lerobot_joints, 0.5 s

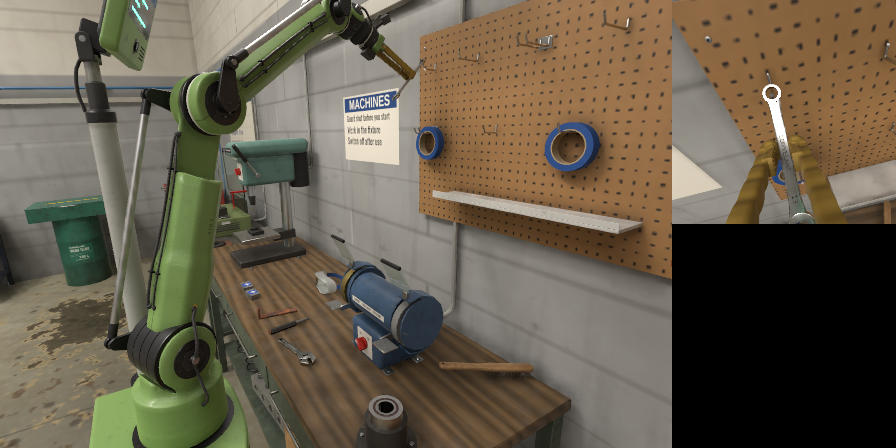R joints -24 18 58 -35 42 -137, 860 250 889, 83 -4 -56, -6 -100 0, 11. Torso joints 395. Camera 41 -761 744, 45 86 -26, 88 -48 -5
{"j1.pos": -23.9, "j2.pos": 17.7, "j3.pos": 58.3, "j4.pos": -35.0, "j5.pos": 41.6, "j6.pos": -136.6, "grip.pos": 12, "t1.pos": 395.3}

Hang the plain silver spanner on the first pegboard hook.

{"j1.pos": -23.6, "j2.pos": 18.2, "j3.pos": 59.8, "j4.pos": -34.5, "j5.pos": 41.8, "j6.pos": -137.3, "grip.pos": 0, "t1.pos": 395.3}
